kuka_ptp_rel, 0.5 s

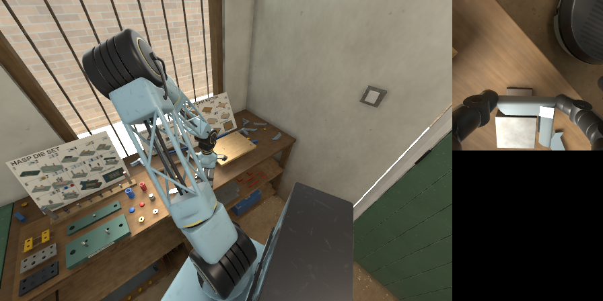R joints 15 33 -43 128 44 34 159, 373 -384 82, 1 1 -100, -34 94 1, 71, tips 0 -50 176, 30 96 176, 0 45 178, -30 96 176. Torso joints 468. Base. Head -61 42. Camera -20 130 846, 36 -65 -67, -88 -48 0

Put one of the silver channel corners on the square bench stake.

PTP_REL {A1 0.07, A2 1.23, A3 0.10, A4 -2.34, A5 -0.01, A6 1.98, A7 1.27}
GRIP(56.1)
